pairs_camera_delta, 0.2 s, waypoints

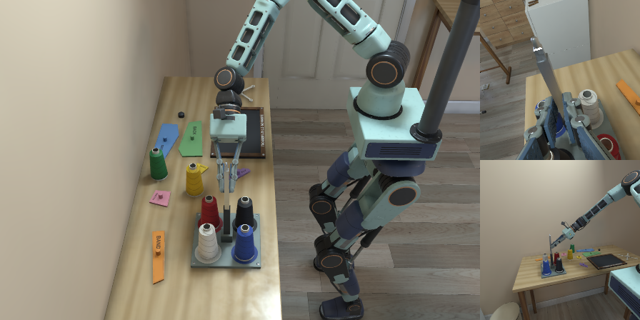R -34 63 1186, -2 98 -21, -100 -2 1, 11. Base. Camera 1057, 1 -74 -67

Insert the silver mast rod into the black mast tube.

position x=+0 y=+7 z=+6 grip=-11
